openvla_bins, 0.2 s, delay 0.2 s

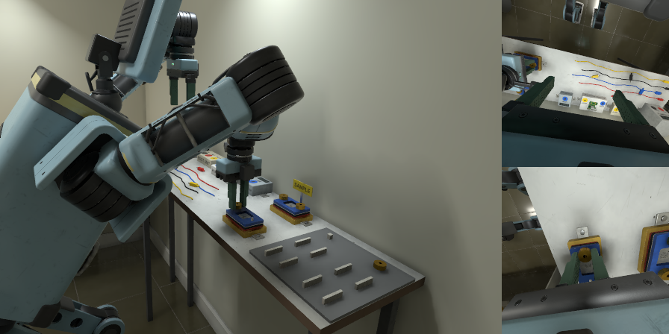R -34 95 893, -5 96 28, 81 -13 58, 23. L -196 -180 968, -5 96 29, -54 -27 80, 110. Base. Camera 402, 5 -96 -29

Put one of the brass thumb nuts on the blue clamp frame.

128 128 128 128 129 128 87 128 128 128 128 128 128 255 128 128 128
